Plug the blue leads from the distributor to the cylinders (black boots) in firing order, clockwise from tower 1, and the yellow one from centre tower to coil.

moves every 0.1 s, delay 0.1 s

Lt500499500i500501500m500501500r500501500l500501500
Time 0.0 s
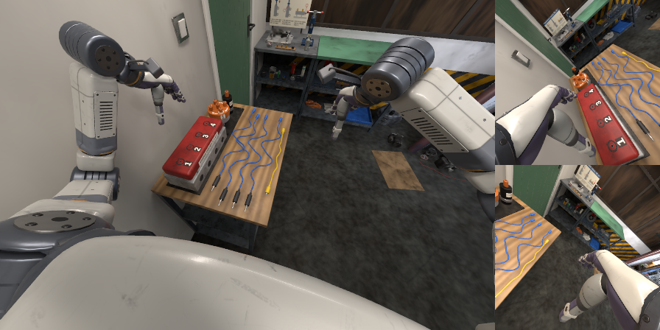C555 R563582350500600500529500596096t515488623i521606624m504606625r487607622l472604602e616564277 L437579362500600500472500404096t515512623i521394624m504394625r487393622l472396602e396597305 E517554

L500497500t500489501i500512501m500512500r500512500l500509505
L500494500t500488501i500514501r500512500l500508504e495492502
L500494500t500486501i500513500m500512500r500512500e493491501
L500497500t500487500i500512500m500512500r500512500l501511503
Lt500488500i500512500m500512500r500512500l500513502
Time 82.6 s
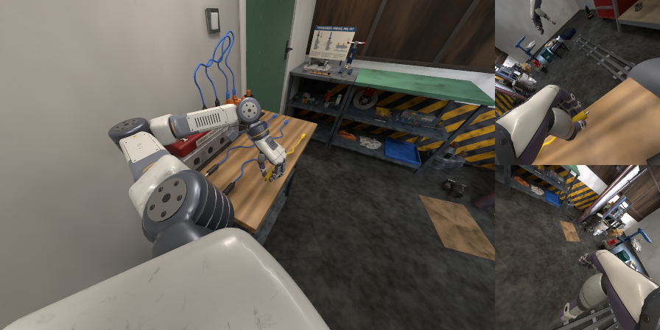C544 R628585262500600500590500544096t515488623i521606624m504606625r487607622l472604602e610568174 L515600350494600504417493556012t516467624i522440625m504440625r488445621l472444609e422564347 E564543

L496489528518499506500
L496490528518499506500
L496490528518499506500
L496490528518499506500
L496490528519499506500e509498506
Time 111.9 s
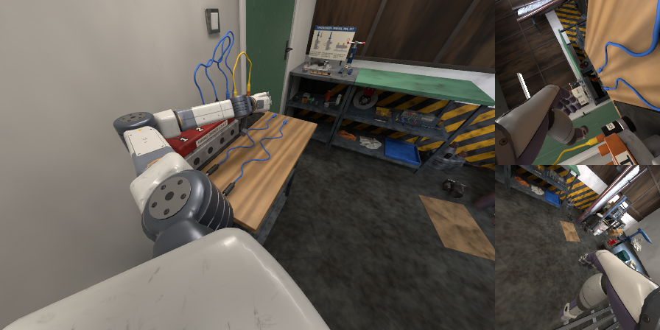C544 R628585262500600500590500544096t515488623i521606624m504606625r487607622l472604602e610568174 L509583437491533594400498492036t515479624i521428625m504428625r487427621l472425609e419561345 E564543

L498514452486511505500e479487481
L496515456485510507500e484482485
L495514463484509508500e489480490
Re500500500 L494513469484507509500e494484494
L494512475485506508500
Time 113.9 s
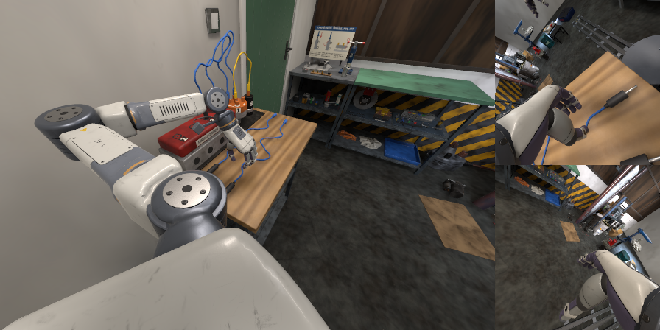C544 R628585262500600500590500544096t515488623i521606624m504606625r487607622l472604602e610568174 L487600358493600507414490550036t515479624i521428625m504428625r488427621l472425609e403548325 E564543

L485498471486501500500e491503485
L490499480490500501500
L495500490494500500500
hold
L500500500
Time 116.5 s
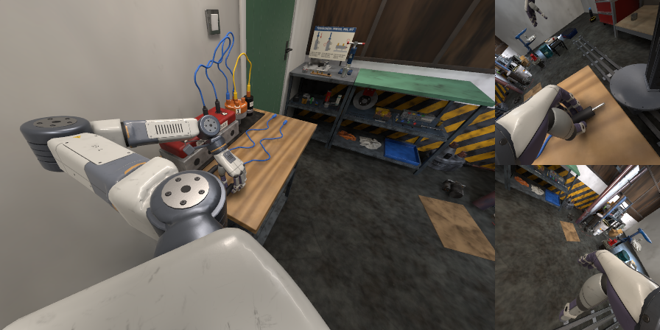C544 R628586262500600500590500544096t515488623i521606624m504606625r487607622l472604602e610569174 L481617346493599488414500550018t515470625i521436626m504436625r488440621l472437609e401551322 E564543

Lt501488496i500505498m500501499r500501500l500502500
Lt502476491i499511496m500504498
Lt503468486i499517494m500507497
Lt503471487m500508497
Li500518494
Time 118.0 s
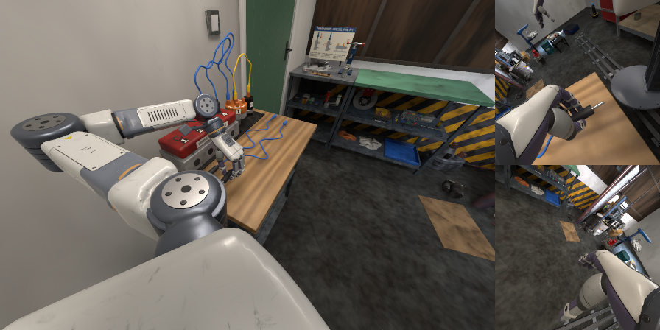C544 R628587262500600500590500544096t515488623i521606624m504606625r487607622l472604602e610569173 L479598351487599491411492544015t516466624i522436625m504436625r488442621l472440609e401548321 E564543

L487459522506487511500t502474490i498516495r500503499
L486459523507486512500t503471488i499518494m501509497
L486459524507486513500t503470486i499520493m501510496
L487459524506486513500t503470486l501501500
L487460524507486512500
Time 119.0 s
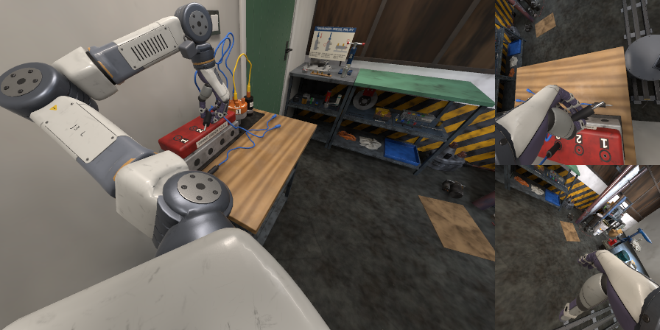C544 R628587262500600500590500544096t515488623i521606624m504606625r487607622l472604602e610569173 L465559374451587500413451494015t516465624i521436626m505436625r487442621l473441609e407530326 E564543

L488485516513489510500
L489490514515491509500
L490493513516491509500
L491496511516491508500
L491498511516492508500
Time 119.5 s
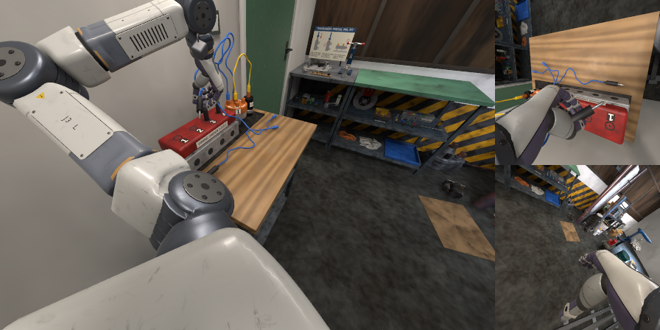C544 R628587262500600500590500544096t515488623i521606624m504606625r487607622l472604602e610569173 L458552382435575511428443461015t516465624i521436626m505436625r487442621l473441609e409522323 E564543

L491502510516493508500
L492504509517493508500t502473488i499518494m500509497
L492506508517494507500t502475490i499517495
L492507508517494507500t502478491i499515495m500508497e497505494
L492507508517494507500t502478492e497512500
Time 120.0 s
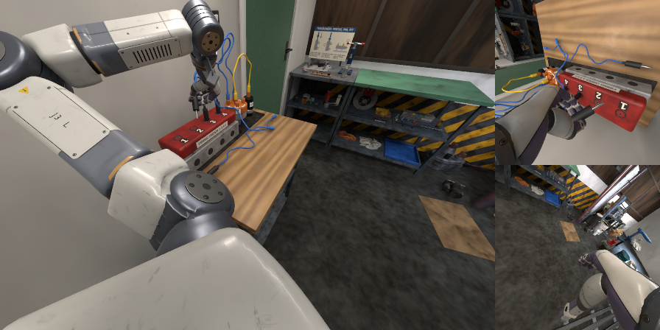C544 R628586262500600500590500544096t515488623i521606624m504606625r487607622l472604602e610569174 L453553388423560523442449437015t516465624i521435626m504436626r487442621l473441609e408519319 E564543

L493507509518494507500e498508501
L493507509518494507500e500499499
L492507508517494507500e503495500
L492507508517494507500
L492507509517494507500
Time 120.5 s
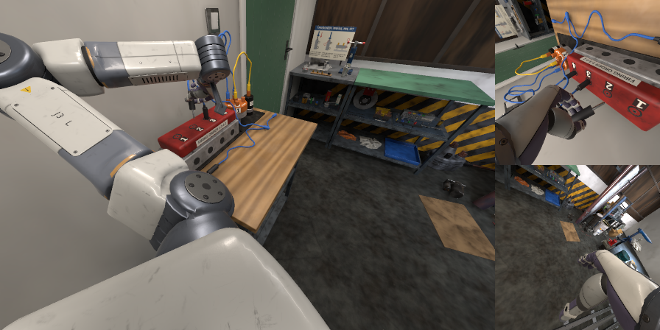C544 R628585262500600500590500544096t515488623i521606624m504606625r487607622l472604602e610568174 L448556393414541529456466417015t516466624i521436626m504436625r487442621l473441609e408519319 E564543

L492508509517494507500
L492507509517493507500
L492507509517493507500
L493507509516494507500e513494515
L494506507513496506500e512494513
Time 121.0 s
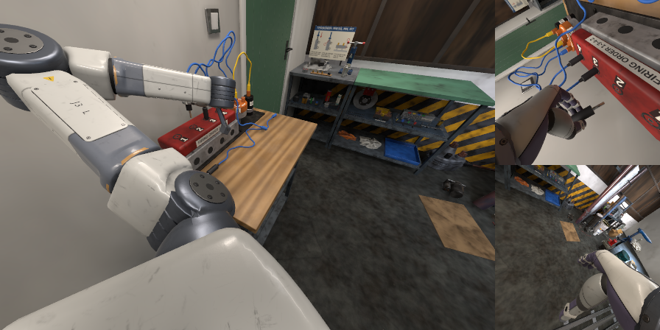C544 R628585262500600500590500544096t515488623i521606624m504606625r487607622l472604602e610568174 L444559397406521528469488406015t516466624i521436626m504436625r487442621l473441609e413517325 E564543

L496504505510497504500e509497511
L498501503505498502500t502477491m500507498r500501500
L499500501
hold
L500500499
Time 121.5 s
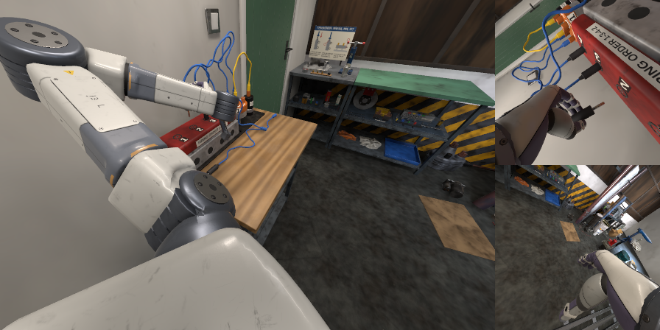C544 R628586262500600500590500544096t515488623i521606624m504606625r487607622l472604602e610568174 L442560399405514526473495404015t516466624i521436626m504436626r487442622l473441609e415516328 E564543

hold
hold
hold
hold
hold
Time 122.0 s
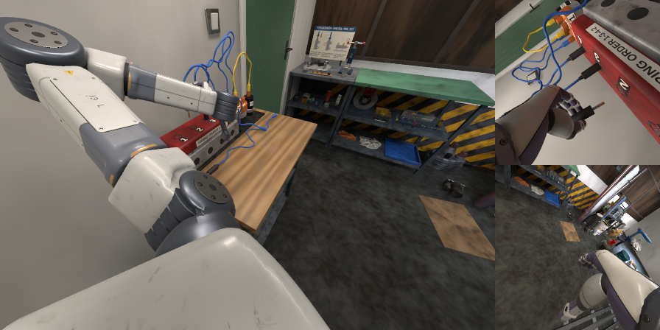C544 R628586262500600500590500544096t515488623i521606624m504606625r487607622l472604602e610568174 L442560399405514526473495404015t516466624i521436626m504436626r487442622l473441609e415516328 E564543

L501508499500500498500
L501516499500500497500
L502520499500500497500
L502518499500500497500
L501512499
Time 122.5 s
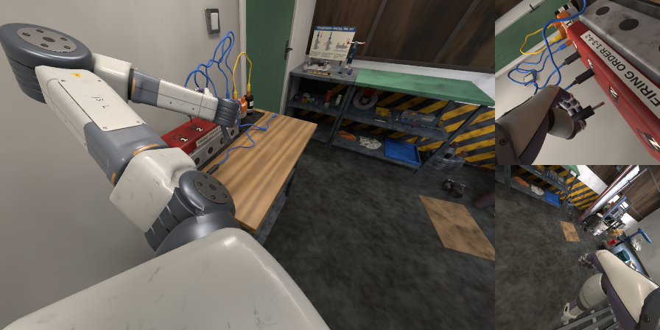C544 R628586262500600500590500544096t515488623i521606624m504606625r487607622l472604602e610568173 L443567398405518526472496404015t516466624i521436626m504436626r487442622l473441609e416518330 E564543

hold
hold
hold
hold
L500504500
L500508500
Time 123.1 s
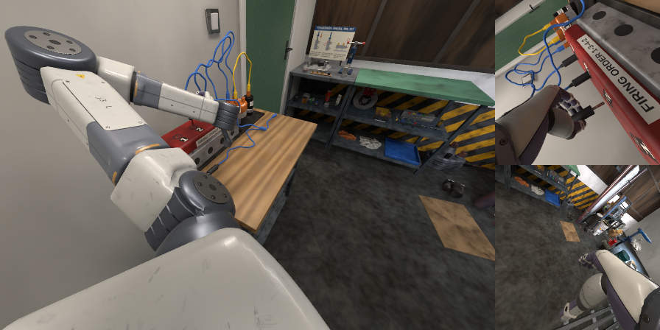C544 R628586262500600500590500544096t515488623i521606624m504606625r487607622l472604602e610568174 L443568398405519526472496404015t516466624i521436626m504436626r487442622l473441609e416519331 E564543

L499508501
L498505502
L499504501
L500504499
L500503499
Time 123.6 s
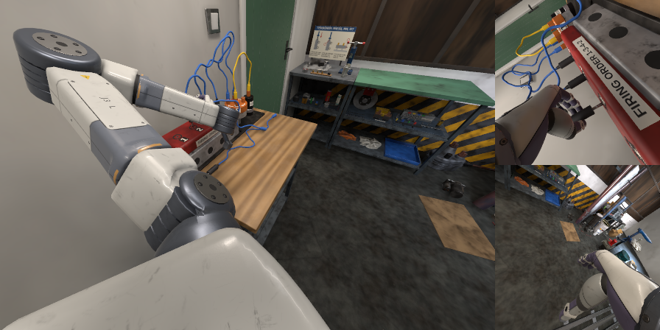C544 R628586262500600500590500544096t515488623i521606624m504606625r487607622l472604602e610568174 L443572398405519526472496404015t516466624i521436626m504436626r487442622l473441609e417520332 E564543

hold
hold
hold
L500506500t503468485i499519493m500510496r500504499
L501512500t503465483i499521492m501511495
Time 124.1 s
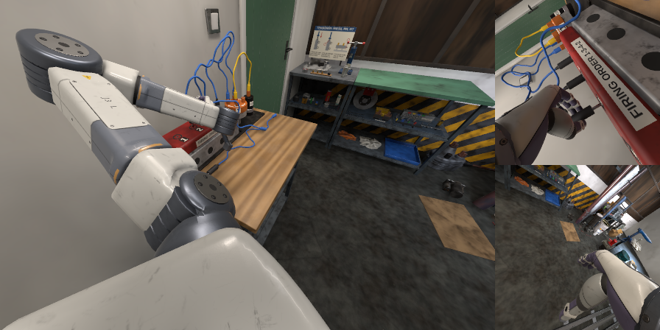C544 R628586262500600500590500544096t515488623i521606624m504606625r487607622l472604602e610568174 L443572398405519526472496404015t516466624i521436626m504436626r487442622l473441609e417520333 E564543

L501513500500500499500m501511495
L500515500t506461479i500525490m501513494r501506498
L499514501499500498500t507457476i500527489m500514494r501507497l500501500
L499516501t509454471i502530487m501516493
L499519501498501498500
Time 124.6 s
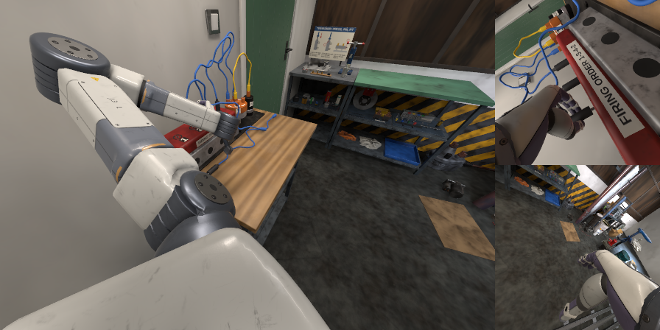C544 R628586262500600500590500544096t515488623i521606624m504606625r487607622l472604602e610569174 L442576399406519527473499404014t512465624i523436626m503437625r487442622l473442609e418521336 E564543

L499521501i496529487r502508497
L499519501t512455472
hold
hold
hold
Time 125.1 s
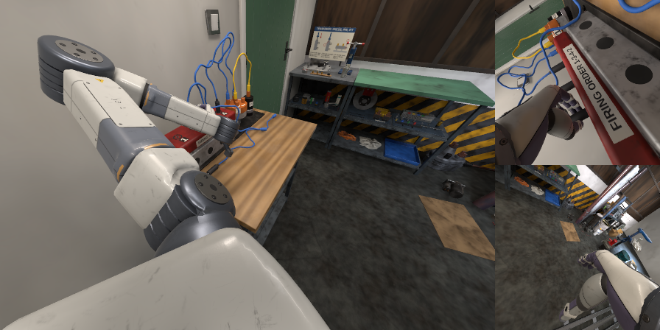C544 R628586262500600500590500544096t515488623i521606624m504606625r487607622l472604602e610569174 L442579399406520527472499404014t510465623i520436626m504436626r487441622l473442609e418522337 E564543

hold
L499502501498500501500
L500496501498500502500
L500495501
hold
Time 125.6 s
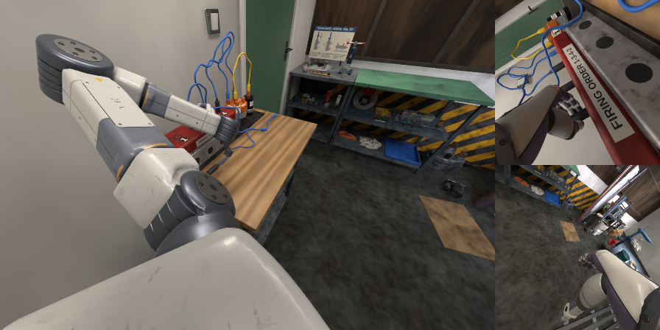C544 R628585262500600500590500544096t515488623i521606624m504606625r487607622l472604602e610568173 L443579398406519527472497404014t512465624i520436626m505437626r487442622l473442609e418521335 E564543

hold
hold
L500498500t504474489i500516495m500508497r500504499
L500500500t499500500i500501500m500501500r500499500
L500500500500500500500t500502500i500498500m500498500r500498500l500498500
Lt500504500i499496500m500496500r500496500l500495500
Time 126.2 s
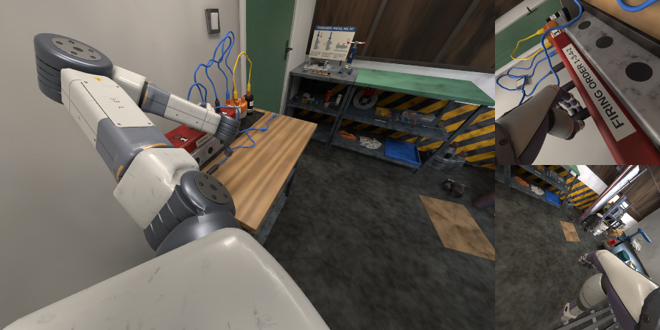C544 R628585262500600500590500544096t515488623i521606624m504606625r487607622l472604602e610568174 L443579398406519527472497404017t512467624i521435626m505436626r487441622l473442609e418521335 E564543

Lt501511499i499491499m500490499r500488500l501490500
L501500499t502514500i500490499m499490499r500490499l500487500
L510498497t502508500i501496499m499496499r500491499l500489500
L520496495i501501500m499501500l499493500
L526493495499501499500
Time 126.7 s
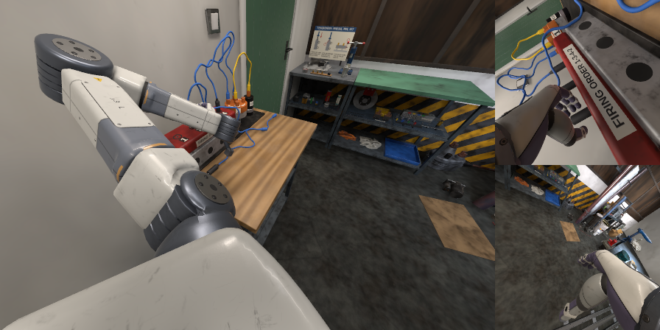C544 R628585262500600500590500544096t515488623i521606624m504606625r487607622l472604602e610568174 L446578397406520527472496404039t514480624i521426625m504426625r487429622l473427609e419523337 E564543

L528491497498502497500
L528487502495505493500t501499501
L528484508492508489500
L527482512491509486500
L527483513491508485500
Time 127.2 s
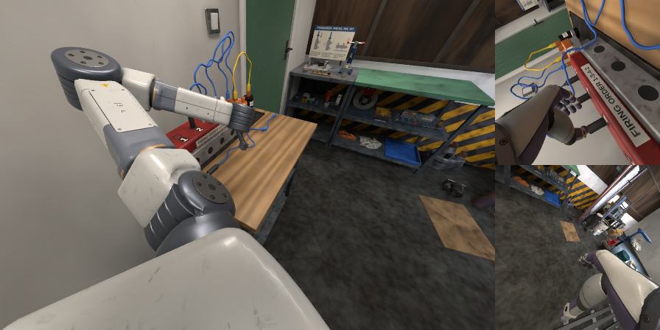C544 R628586262500600500590500544096t515488623i521606624m504606625r487607622l472604602e610568174 L460572399412534532463492407036t515479625i521428625m504428626r487428621l472425609e419527339 E564543

L529484513493508484500e498514503
L531486512495507483500e501517507
L530488511498505482500
L530490510500503481500
L529492509502501481500
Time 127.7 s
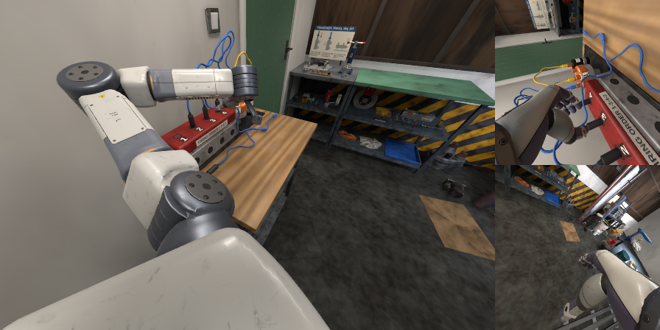C544 R628585262500600500590500544096t515488623i521606624m504606625r487607622l472604602e610568174 L477565405431561538451497413035t515478625i521428625m504428626r487428621l472425609e419534343 E564543

L528494509503500481500
L527496508503499482500
L525496506504499483500
L523497506504499484500
L522498506504498485500
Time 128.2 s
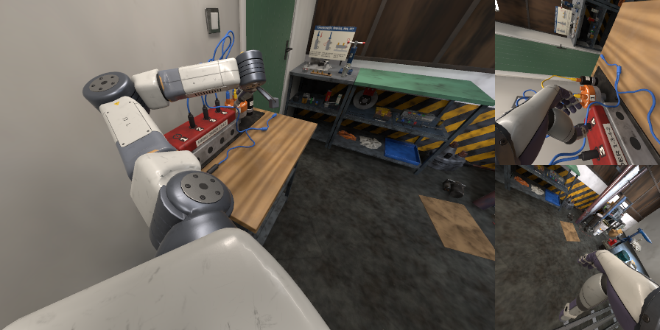C544 R628585262500600500590500544096t515488623i521606624m504606625r487607622l472604602e610568174 L492563409454578541454518413035t515478625i521428625m504428626r487428621l472425609e423539347 E564543

L522499507504497484500
L523501507504496483500
L523504510504495483500
L524507513503493483500
L524512516502491484500
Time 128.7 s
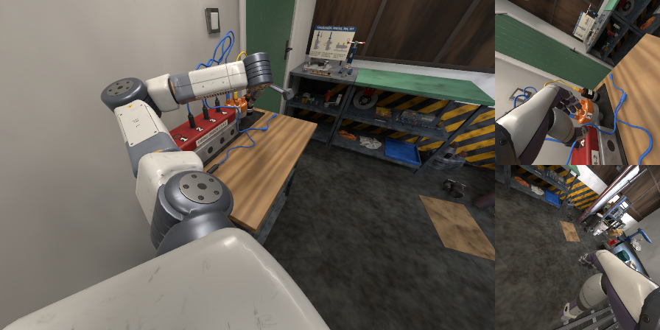C544 R628585262500600500590500544096t515488623i521606624m504606625r487607622l472604602e610568174 L505564414475586544468536412035t515478625i521428625m504428626r487428621l472425609e429544353 E564543

L523516519500490485500
L521521523498488486500
L517526526496486488500
L513531528494485491500
L509532529492484494500
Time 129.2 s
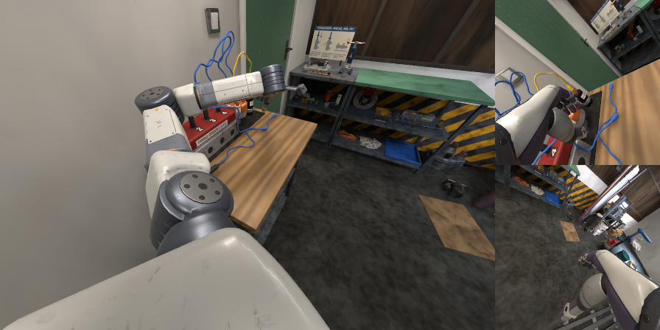C544 R628585262500600500590500544096t515488623i521606624m504606625r487607622l472604602e610568174 L516575426489592538498538407035t515478625i521428625m504428626r487428621l472425609e443552361 E564543

L507534529491484495500
L506534529491484496500
L505533529491485496500
L505531527491486496500e536514507
L504526521493488498500e532509505
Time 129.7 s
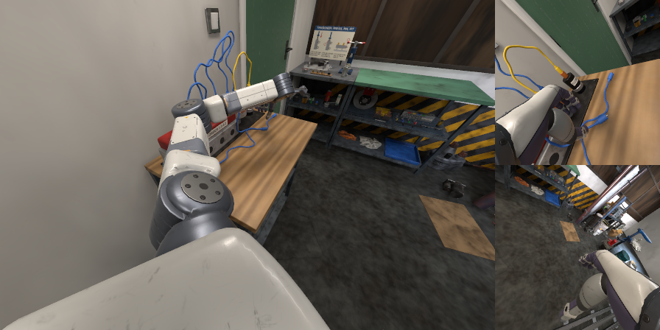C544 R628585262500600500590500544096t515488623i521606624m504606625r487607622l472604602e610568174 L519593440489598518528520406035t515478625i521428625m504428626r487428621l472425609e462562366 E564543

L503518515495492499500e525507503
L501509508498496499500
hold
hold
hold
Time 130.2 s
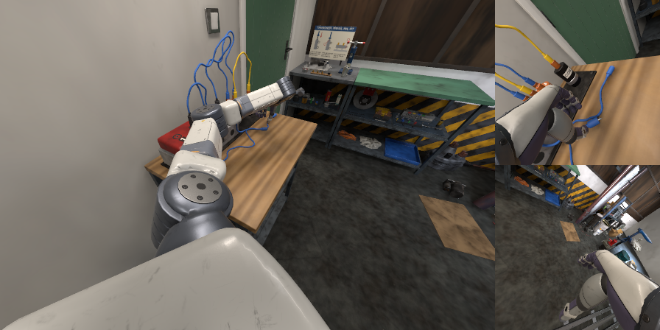C544 R628585262500600500590500544096t515488623i521606624m504606625r487607622l472604602e610568174 L520600445489599510538514408035t515478625i521428625m504428626r487428621l472425609e468564367 E564543

L500509501501500502500t500498500m500501500r500503500l500503500
L501519501502500505500t500492498i500504499m500502499
L501526501502500506500t500497500i500503500m500503500
L500526501502500506500t500492498i500504499m500502499
L499521501502500504500t500502500i500499500m500499500
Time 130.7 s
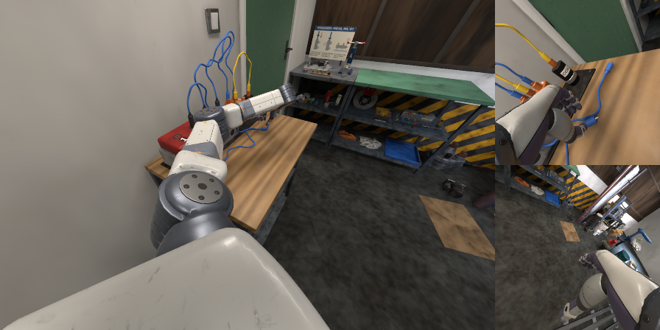C544 R628585262500600500590500544096t515488623i521606624m504606625r487607622l472604602e610568174 L520607446483598513537518409028t515473624i521431625m504430625r487430621l472428609e470567367 E564543

L499516501i500500501m500501500
L498514501t500504501i500499501
L499513501m500501500
L500508501
L500504500
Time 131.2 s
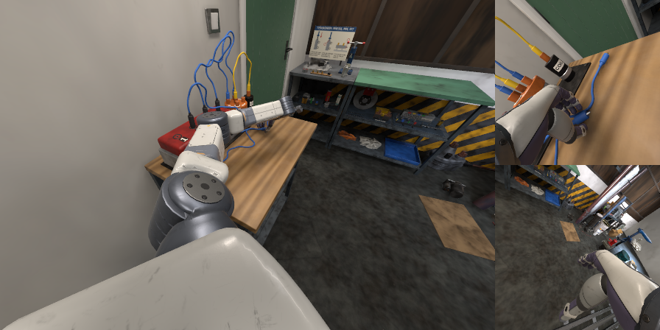C544 R628585262500600500590500544096t515488623i521606624m504606625r487607622l472604602e610568174 L519615446481597514536520409029t515475624i521431626m504431625r487430621l472428609e471569366 E564543

hold
Lt501496500i500506499m500504500r500505500l500505500
hold
Li500505500m500504500r500505500l500505500
Lt501497500i500504500m500504500r500505500l500505500
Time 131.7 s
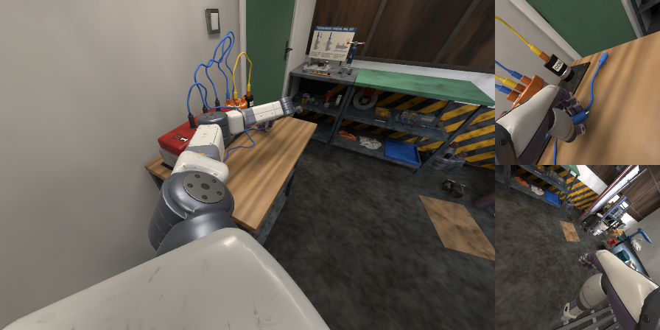C544 R628585262500600500590500544096t515488623i521606624m504606625r487607622l472604602e610568174 L519615446481597514536520409020t514471624i521436625m504435625r487435621l472433609e471569367 E564543

Li500504500m500504500r500505500l500505500
Lt500497500i500505500m500504500r500505500l500505500
Lt500500501i500499500m500505500r500505500l500505500
Lt500502500m500505500r500505500l500505500
Lt501495499i500504499m500501500r500503500
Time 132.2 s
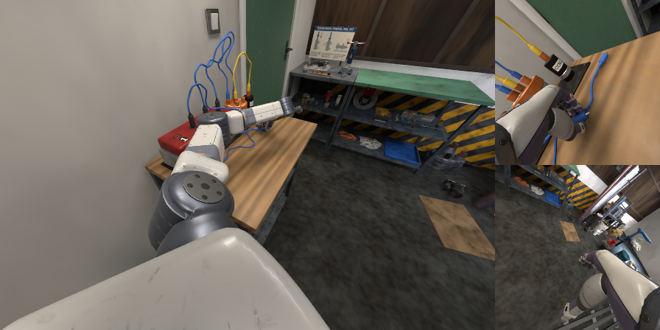C544 R628585262500600500590500544096t515488623i521606624m504606625r487607622l472604602e610568174 L519615447481597514536520409016t515469624i521438625m504440626r487443622l472441609e471569367 E564543

Lt502482494i499512497m500503498
Lt504471488i499517494m500506496
Lt504469487i499518493m501509496r500501500l501501500
Lr501504498
hold
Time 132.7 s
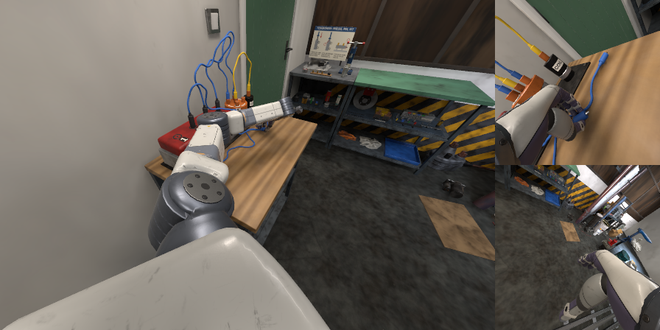C544 R628585262500600500590500544096t515488623i521606624m504606625r487607622l472604602e610568174 L519615446481597514536521409012t515466623i521440625m504440625r487444622l473444609e471569367 E564543

Lt504470487i499519493m500510496l500501500
hold
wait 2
L501491500
L503479499t503469486i497520492l500501500
L504468499500500501500
